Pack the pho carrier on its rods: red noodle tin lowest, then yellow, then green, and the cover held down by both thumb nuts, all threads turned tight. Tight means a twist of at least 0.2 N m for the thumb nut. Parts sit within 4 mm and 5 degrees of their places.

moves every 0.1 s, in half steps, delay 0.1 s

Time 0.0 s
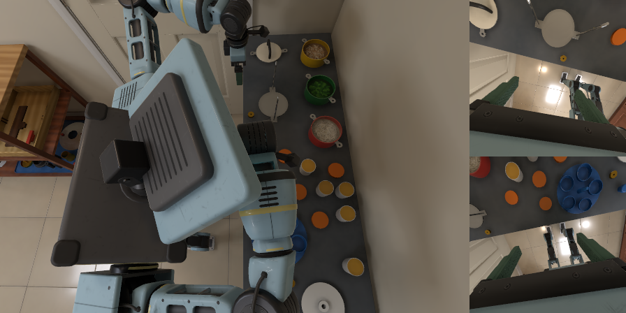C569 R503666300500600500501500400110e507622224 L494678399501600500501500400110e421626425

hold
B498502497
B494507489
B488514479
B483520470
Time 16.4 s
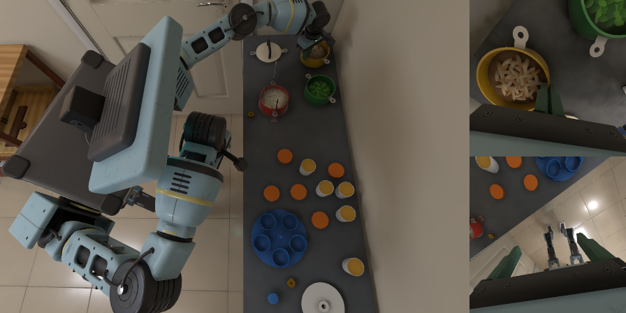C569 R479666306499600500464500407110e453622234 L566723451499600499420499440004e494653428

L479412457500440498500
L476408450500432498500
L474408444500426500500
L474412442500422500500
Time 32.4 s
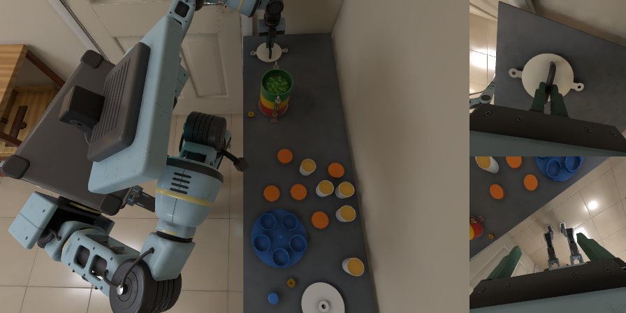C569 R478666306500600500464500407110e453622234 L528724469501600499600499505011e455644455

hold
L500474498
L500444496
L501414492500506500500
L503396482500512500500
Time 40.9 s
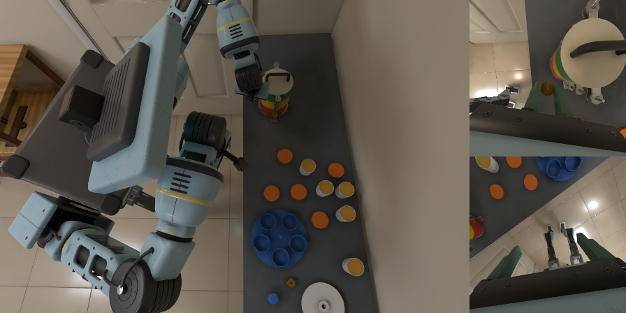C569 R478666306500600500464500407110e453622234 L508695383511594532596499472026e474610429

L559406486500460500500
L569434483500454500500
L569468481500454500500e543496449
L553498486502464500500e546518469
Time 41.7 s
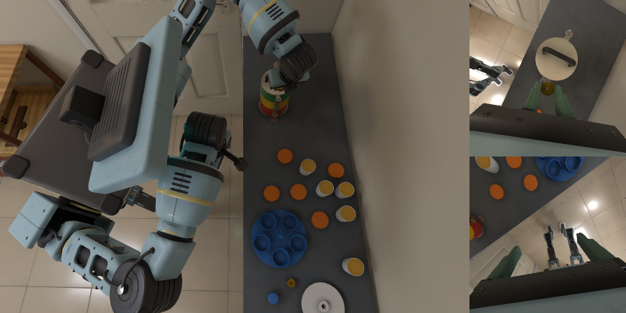C569 R479666306500600500464500407110e453622234 L529677378493594533598500521026e482605414

hold
L500504502
L498522500
L496542498
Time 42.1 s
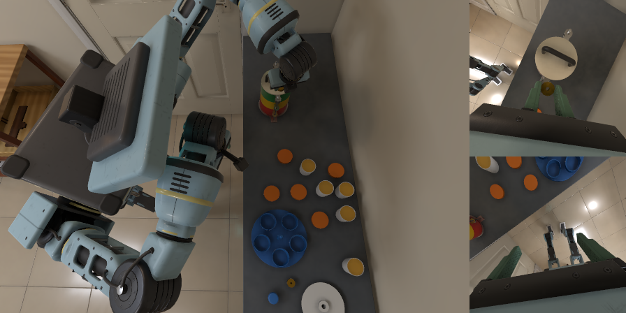C569 R478666306500600500464500407110e453622234 L529677378494594533598499521026e482605415

L498544498
L500538500
L500528500
L500518500
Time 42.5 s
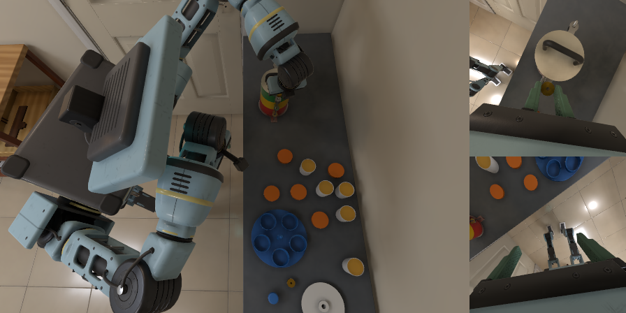C569 R478666306500600500464500407110e453622234 L528686378493594533598500521026e484608414

L498510500
L500504500
hold
hold
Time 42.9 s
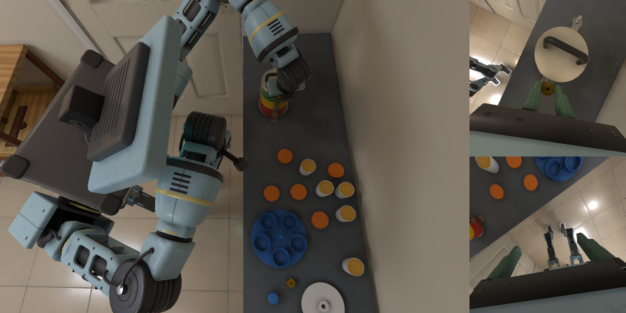C569 R478666306500600500464500407110e453622234 L528688378493594533598499521026e485608414

L500506500
L500514500
L500512500
hold
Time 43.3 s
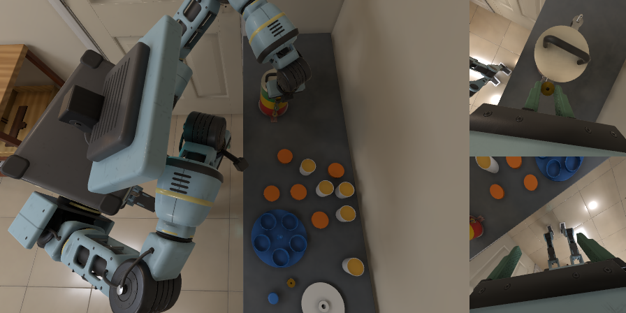C569 R478666306500600500464500407110e453622234 L528690378493594533598499521026e485609414

hold
L500502500500500500511
hold
hold
hold
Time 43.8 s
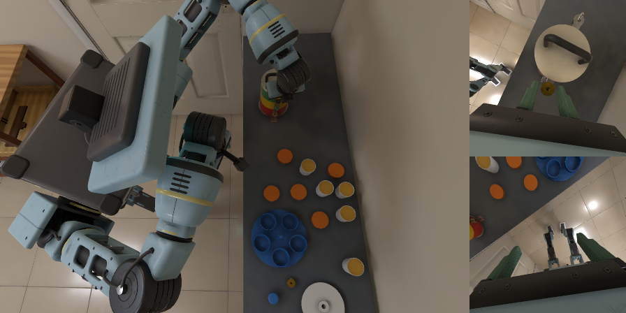C569 R478666306500600500464500407110e453622234 L528690378493594533598500521037e486609414

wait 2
L502500500494500498500
L502502500488500497500
L500502500486500497500
L498502498484500497500
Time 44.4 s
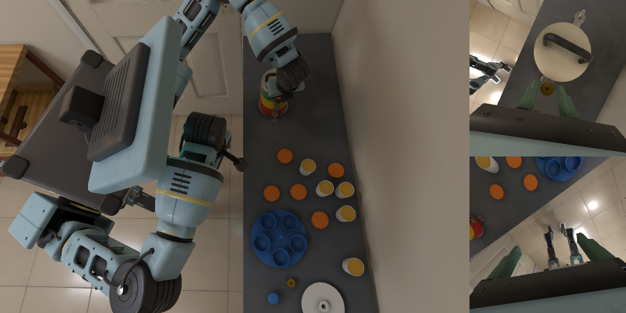C569 R478666306500600500464500407110e453622234 L529690378495596529598499521037e485610417

L498502498484500497500
L500502498484500497500
L500502500484500497500
L500502500486500497500
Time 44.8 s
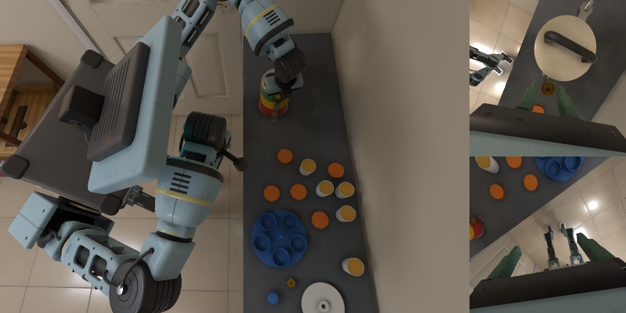C569 R478666306500600500464500407110e453622234 L528691378497599517598500521037e482613424

L500502498486500497500
L500502498484500497500
L500502500486500497500
L500502500488500497500
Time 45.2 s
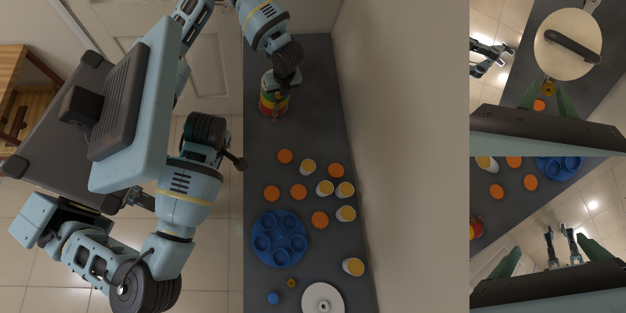C569 R478666306500600500464500407110e453622234 L528691377499600505598500521037e479617430

hold
hold
hold
L500500500500500500463
